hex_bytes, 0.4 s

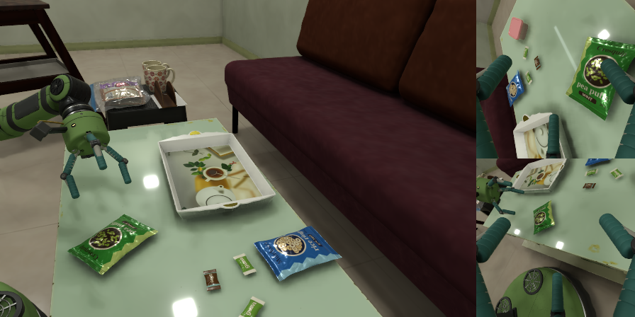R -270 299 218, 44 36 82, 88 1 -48, 102. L -246 375 555, 46 54 -71, -87 42 -25, 102. Camera 515, 1 49 87, 100 -3 0

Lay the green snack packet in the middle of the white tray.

80080080080080080000175D8819657787A6838000
